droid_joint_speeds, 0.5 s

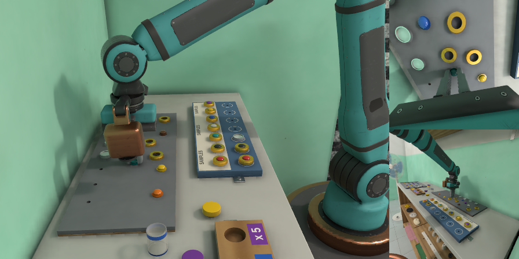R joints -26 8 106 0 65 -75, 647 284 28, 0 0 -100, -98 -18 0, 15. Camera 401 948 414, 14 -90 -42, -99 -15 -2

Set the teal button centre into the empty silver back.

[0.00, -0.07, -0.03, 0.00, 0.10, 0.00, 0.90]
